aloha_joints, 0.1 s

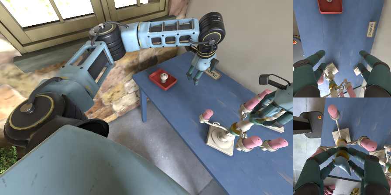R joints 120 37 -113 96 113 -83 58, 487 -152 1080, 0 0 -100, 100 -8 0, 25, tips 19 -20 131, 19 20 131, -19 20 131, -19 -21 131. L joints 92 33 -83 92 -103 82 43, 573 91 1066, 35 -10 -93, 89 -26 37, 80, tips 18 48 131, 19 -48 131, -19 -49 131, -19 48 131. Torso joints 731. Base. Camera 112 45 1421, 46 36 -81, 61 -79 0
[1.601, 0.569, -1.449, 1.613, -1.802, 1.432, 0.758, 0.72, 0.018, 0.048, 0.131, 0.019, -0.048, 0.131, -0.019, -0.049, 0.131, -0.019, 0.048, 0.131, 2.091, 0.642, -1.979, 1.679, 1.968, -1.451, 1.005, 0.22, 0.019, -0.020, 0.131, 0.019, 0.020, 0.131, -0.019, 0.020, 0.131, -0.019, -0.021, 0.131, 0.731, 0.000, 0.000, 0.000]

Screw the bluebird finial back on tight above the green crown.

[1.602, 0.569, -1.448, 1.612, -1.802, 1.433, 0.758, 0.72, 0.018, 0.049, 0.131, 0.019, -0.049, 0.131, -0.019, -0.049, 0.131, -0.019, 0.048, 0.131, 2.049, 0.655, -1.927, 1.677, 1.938, -1.481, 0.360, 0.22, 0.019, -0.021, 0.131, 0.019, 0.021, 0.131, -0.019, 0.021, 0.131, -0.019, -0.021, 0.132, 0.730, 0.000, 0.000, 0.000]
